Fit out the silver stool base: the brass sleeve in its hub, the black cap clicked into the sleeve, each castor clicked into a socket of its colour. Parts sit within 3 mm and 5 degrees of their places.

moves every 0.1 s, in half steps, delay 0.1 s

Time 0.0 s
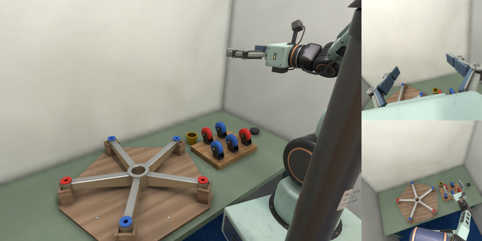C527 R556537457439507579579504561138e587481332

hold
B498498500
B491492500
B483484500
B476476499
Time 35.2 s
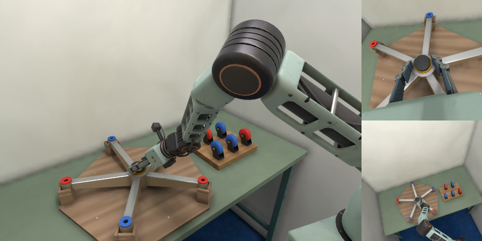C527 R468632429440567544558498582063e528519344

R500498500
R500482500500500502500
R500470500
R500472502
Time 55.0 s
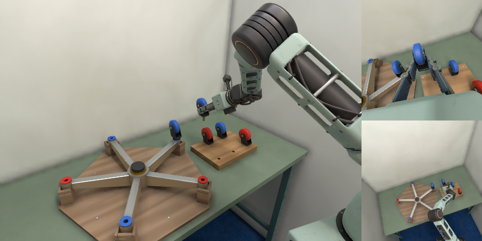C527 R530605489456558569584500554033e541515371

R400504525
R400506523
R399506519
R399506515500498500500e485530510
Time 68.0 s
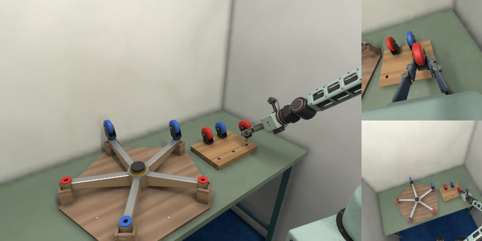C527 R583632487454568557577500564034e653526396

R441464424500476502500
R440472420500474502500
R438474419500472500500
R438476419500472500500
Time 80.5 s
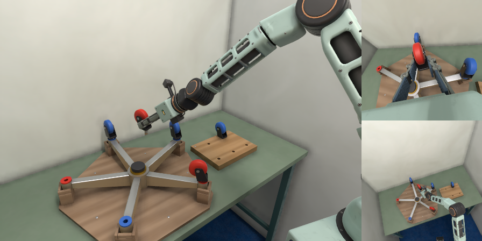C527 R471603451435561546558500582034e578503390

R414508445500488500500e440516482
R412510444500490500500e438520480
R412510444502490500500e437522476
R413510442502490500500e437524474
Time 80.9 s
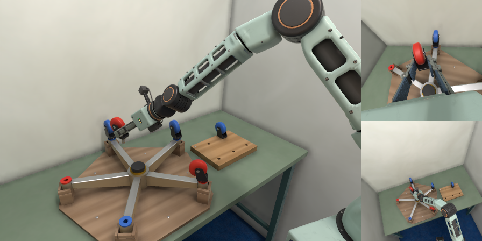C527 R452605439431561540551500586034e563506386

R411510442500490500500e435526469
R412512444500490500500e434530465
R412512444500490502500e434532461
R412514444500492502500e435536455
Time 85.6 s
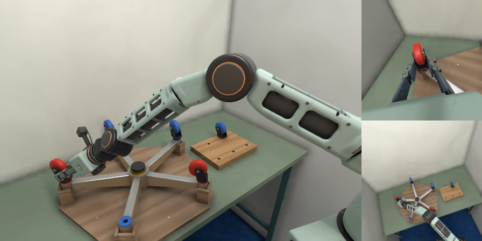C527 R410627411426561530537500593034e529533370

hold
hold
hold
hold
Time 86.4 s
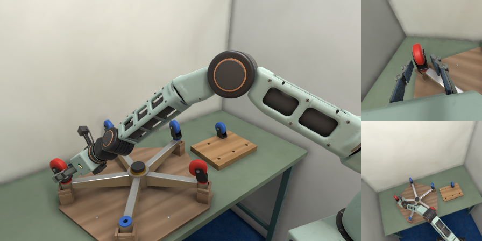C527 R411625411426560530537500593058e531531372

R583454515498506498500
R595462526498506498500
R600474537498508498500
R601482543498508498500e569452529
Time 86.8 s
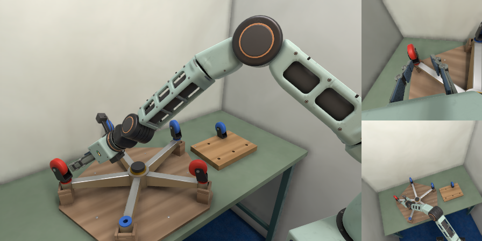C527 R428616413427561532541500591058e544516377

R601490547498508498500
R598496551498510498500
R598502555498512498500
R598504557498510498500
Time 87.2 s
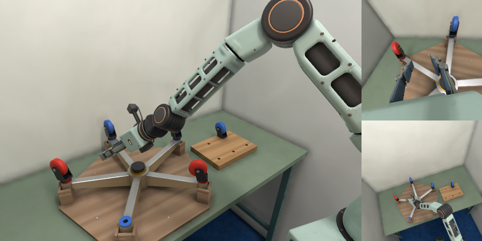C527 R450613423430562537547500588058e559508384

R597506559498510498500
R595510559498512498500
R593512558498512498500e554492521
R593514560498510498500e554494519
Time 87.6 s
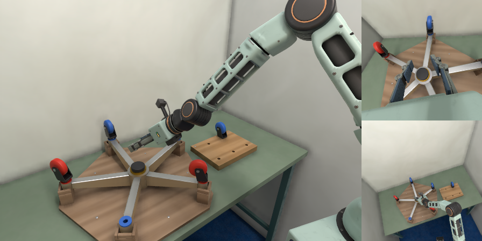C527 R472614435434563542554501584058e573505391

R591514560498510498500e556500521
R591516560498512498500
R591518560498512498500
R593518562498512498500
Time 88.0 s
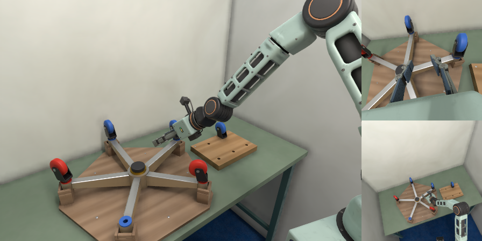C527 R492617448439564546561501579058e586505395

R591518562500512498500
R591520562500512498500
R591520562498512498500
R589520562498510498500e551514515
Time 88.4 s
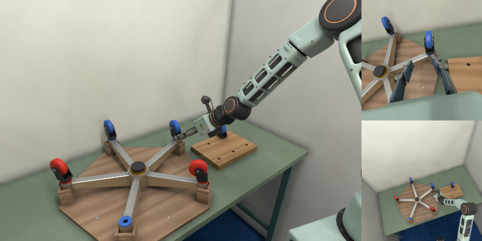C527 R512621461444565551568500573058e599507400

R589520562500510498500
R589522562498510498500
R591522564498510498500
R589522564500510498500
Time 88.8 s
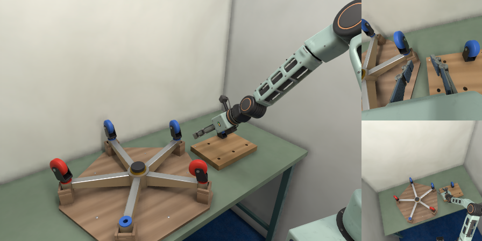C527 R532626475449567554573500568058e611512404

R588524566500510498500
R586526566498510498500
R581528563498510498500
R571530560500508498500
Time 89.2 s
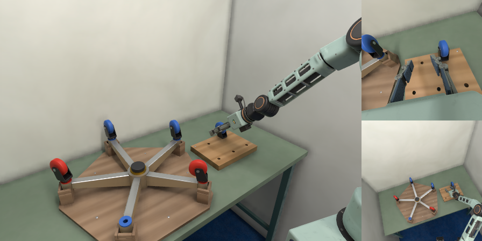C527 R551631489454568557578500563058e624519407

R552528551500506500500
R529524538
R511516522
R503508508
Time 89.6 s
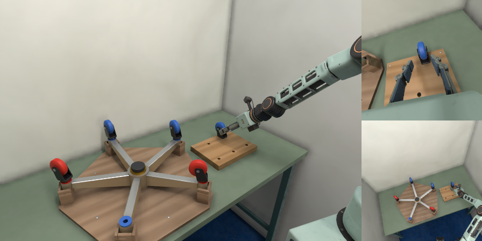C527 R563637500456569558580500560058e631528410

R500502502
hold
hold
R500500500
hold
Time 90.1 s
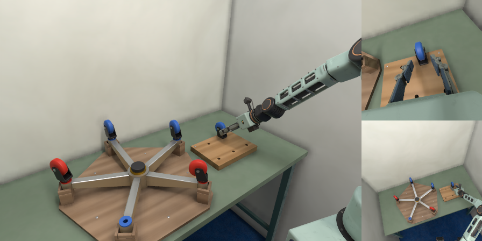C527 R563638501457569558580500559058e631529410

R497506508
R490518519
R485526524
R485528522
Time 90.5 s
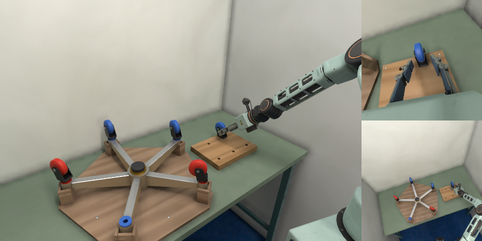C527 R562641504457569558580500559058e629532412

R488520517
R495512507
R498502502
hold
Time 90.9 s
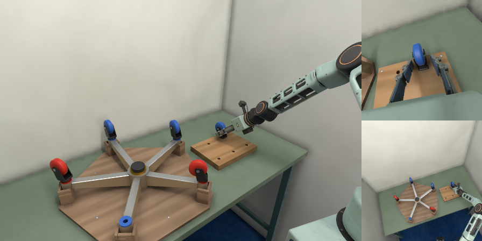C527 R560645507457569558580500559058e627537415

R500500500500500500460
R500500500500500500460
R500500500500500500460
R500500500500500500460
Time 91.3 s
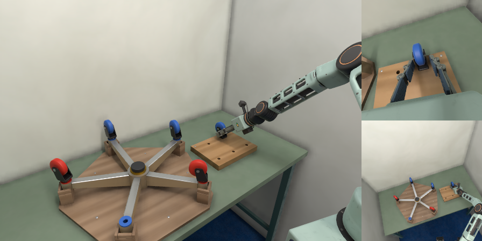C527 R560644507457569559580500559044e627537415

R500500500500500500463
hold
hold
hold
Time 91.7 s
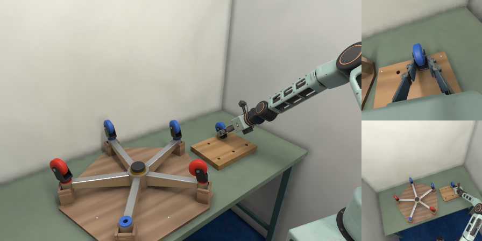C527 R560644507457569559580500559034e627537415

hold
hold
R500486500
R500470500
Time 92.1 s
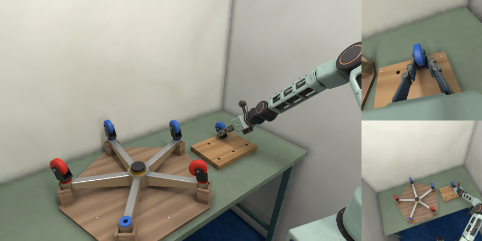C527 R560644507457569558580500559033e627536415

R500452500
R495442495502498500500
R476444467500494500500
R456452436500490500500
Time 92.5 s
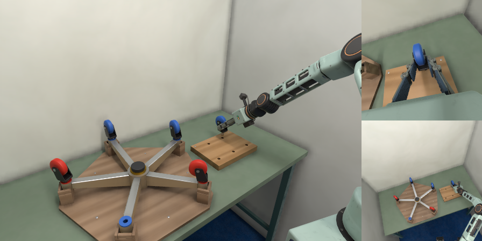C527 R559634506456568558580500560033e626530412

R444464418500490500500
R441474412500488500500e475448473
R439480409500488500500e473454474
R439482409500488500500e475460477
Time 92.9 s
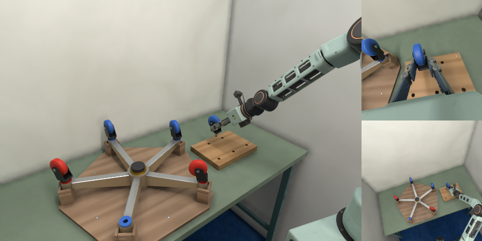C527 R547627488452568555575499566033e622517406

R439482411498486500500e475464479
R439484411498486500500
R441486412500486500500
R439486409500486500500
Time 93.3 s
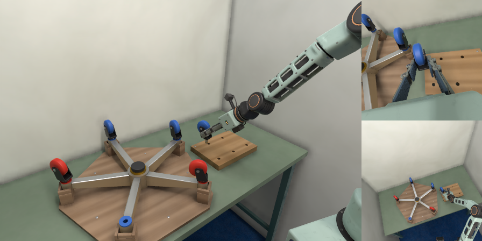C527 R534623468447569550568499573033e616509401

R437486409500484502500
R441486412500484500500
R441488410498486500500
R439488407498486500500e457476476
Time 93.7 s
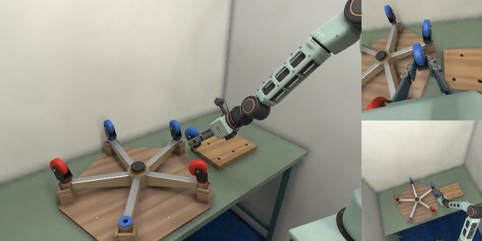C527 R520620449442569544560499580033e609503396

R439488407500484500500e457480476
R439488409500484502500e458482478
R441488412498486502500e458484478
R439488409500486500500
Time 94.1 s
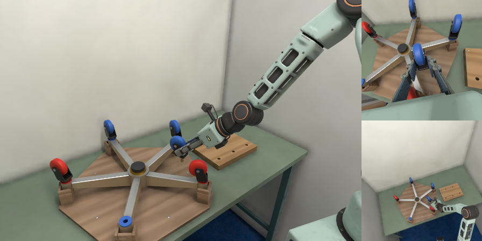C527 R507618428437569537550500586033e600498391

R441490410500486500500
R439490407500486500500
R441490410498484500500
R441490408498486500500
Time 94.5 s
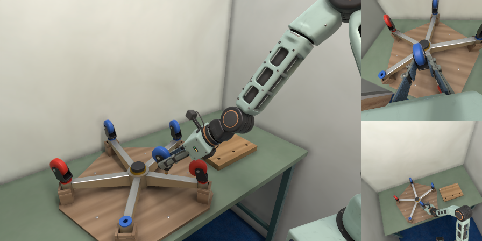C527 R493616409434569530541500591033e589495385

R439490409500486502500
R439492407500486500500
R441494408500488500500
R441494410500490500500e447498461
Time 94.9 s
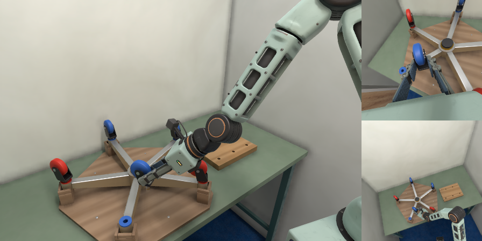C527 R480614389432569523532500595033e578494379

R446498416500490502500e450502463
R453500425500492502500e457506470
R465504445498494500500e466508483
R478506467e475508493
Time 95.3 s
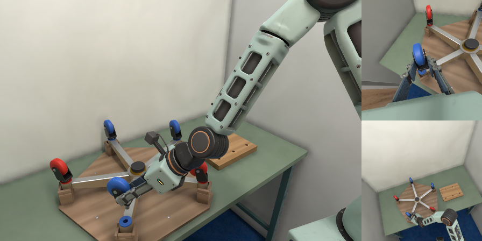C527 R469614371430569519526500597033e567494371

R490506485e486506500
Re496504501
hold
hold
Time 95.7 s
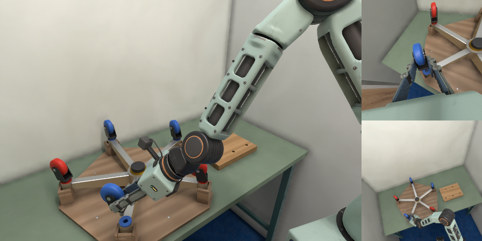C527 R467615369430569518525501597033e563495370

hold
R508512501
R516524502
R512528504
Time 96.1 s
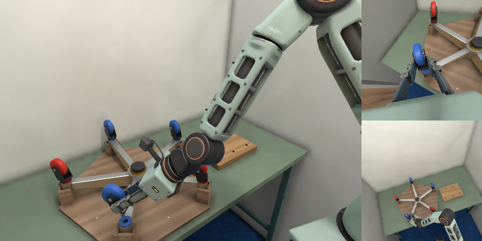C527 R468617369430569518525500597033e563496371

R504524502
R500522500
R502520498
R502524500
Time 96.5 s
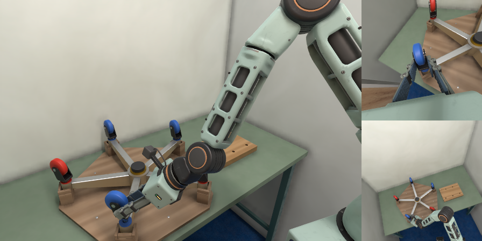C527 R469622369430569518525500597033e561500375

R502528500
R504526499
R504522499499500496500
R506524497499500494500
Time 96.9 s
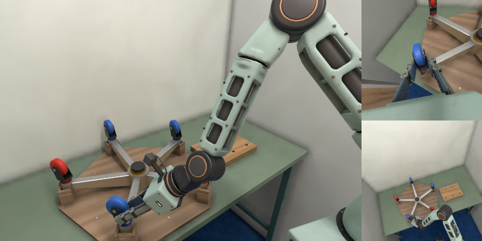C527 R469627369429569518525501597033e558504379

R506534497497500492500
R508542497495500489500
R511550495494500487500
R511552495
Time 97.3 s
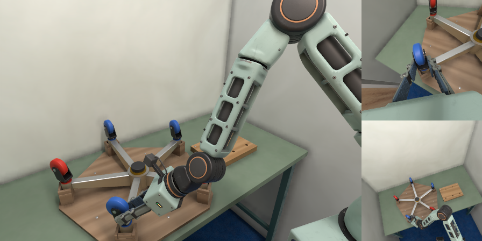C527 R469627369429568518524500597033e557505379

R496504501500500500500
hold
hold
hold
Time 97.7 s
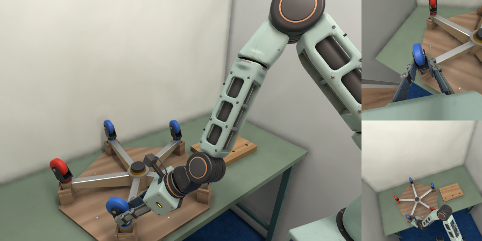C527 R469627369429568518524500597033e557505379

R496504501
hold
hold
R496502503500502500500
R496500503
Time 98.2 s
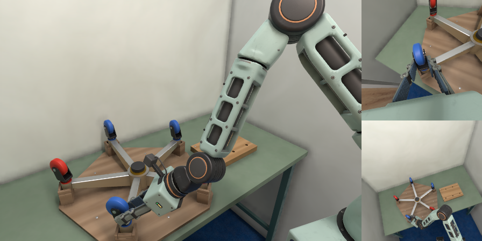C527 R468627369429568518525500597033e557505379

hold
hold
R496500503500500500524
hold
hold
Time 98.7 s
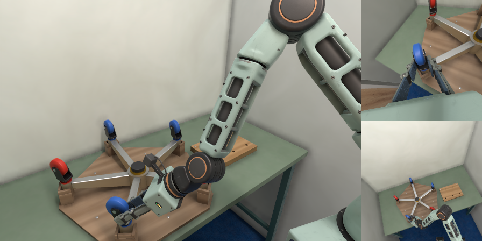C527 R468627369429568519525500597038e557505379

hold
hold
hold
R504494499
R515482496
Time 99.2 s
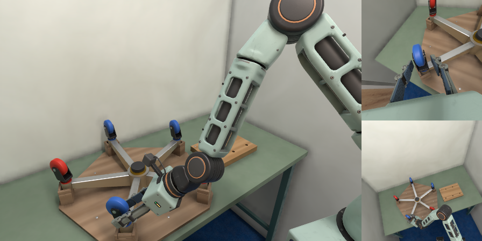C527 R468627369429568518525500597058e557505379

R527464493
R537446491
R544436488
R544436488
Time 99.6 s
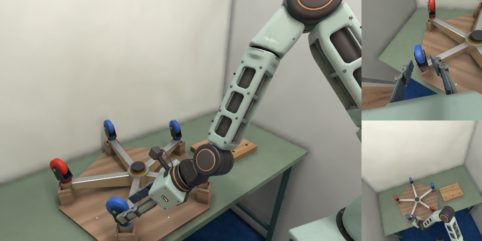C527 R473620368429568519525500597058e564498375

R540444489
R529460494
R517476496
R506490499
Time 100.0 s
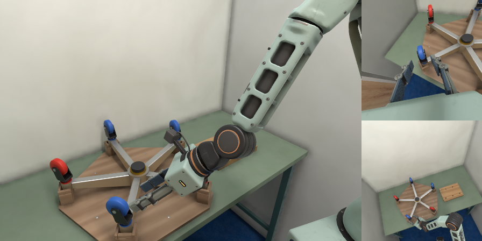C527 R482608366429568519525500597058e577486364

R502498498
hold
hold
hold
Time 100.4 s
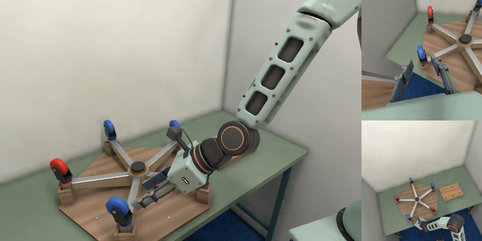C527 R483607365430568519525500597058e579485362

hold
hold
hold
hold
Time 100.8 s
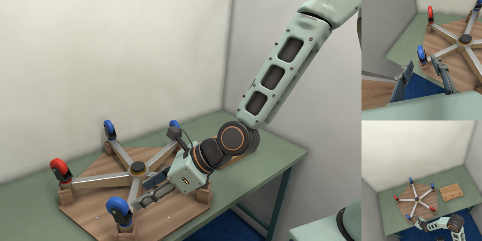C527 R483607365430568519525500597058e579485362

hold
hold
hold
hold
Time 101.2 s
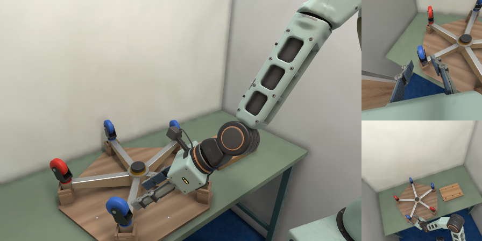C527 R483607365430568519525500597058e579485362

done
